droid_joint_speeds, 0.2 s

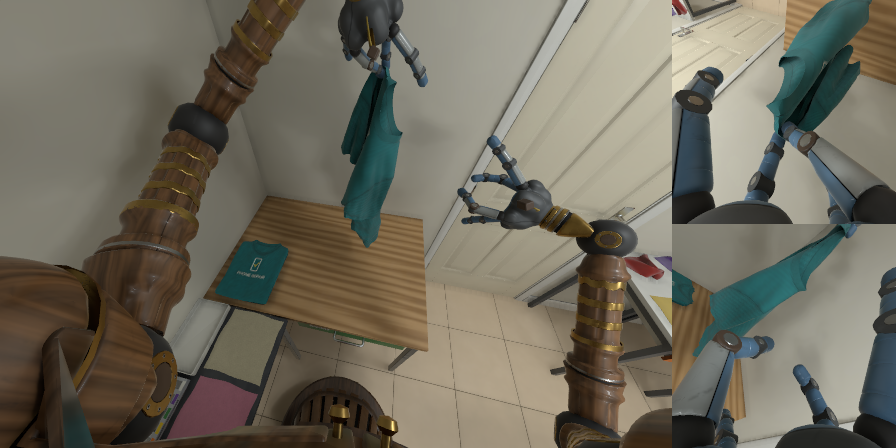R joints 80 33 -61 123 89 -64 46, 674 -273 1452, 65 75 -14, 76 -63 17, 46, tips 0 -33 179, 146 0 157, 0 33 179, -143 0 160. L joints 22 91 -47 93 69 -102 25, 793 20 1697, 53 -31 -79, -63 47 -61, 0, tips 0 9 183, 115 0 177, 0 -9 184, -115 0 177. Torso joints 624. Base. Head 11 49. Camera 114 13 1865, 64 12 -76, 18 -98 0

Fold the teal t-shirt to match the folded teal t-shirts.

[-0.37, 0.29, 0.10, -0.43, 0.49, -0.02, -0.24, 0.80, 0.000, 0.000, 0.000, 0.000, 0.000, 0.000, 0.000, -0.011, -0.005, 0.000, 0.000, 0.000, 0.00, -0.01, 0.00, 0.01, 0.00, 0.00, 0.00, 1.00, 0.000, 0.000, 0.000, 0.000, 0.000, 0.000, 0.000, 0.000, 0.000, 0.000, 0.000, 0.000, 0.004, 0.000, 0.000, 0.00, 0.00, 0.00]
